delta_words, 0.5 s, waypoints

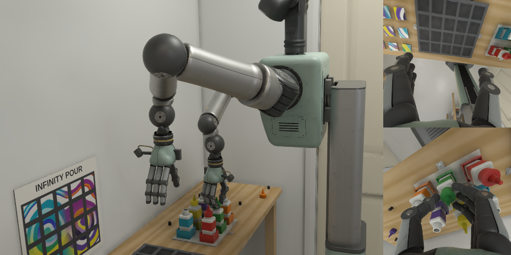R 72 631 1593, 1 100 -1, -73 0 -68, 32, tips 0 -24 145, 23 18 146, 0 27 148, -23 18 145. L -95 450 1244, 0 100 0, 37 0 93, 126, tips 0 76 145, 23 -74 147, 0 -74 147, -23 -74 147. Base. Camera 1575, -1 20 98, 100 4 0

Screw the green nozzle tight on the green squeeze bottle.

R left 2 away 1 ccw 67 open 7t500495500i500509501m500501499r500509501 L right 0 B500500500
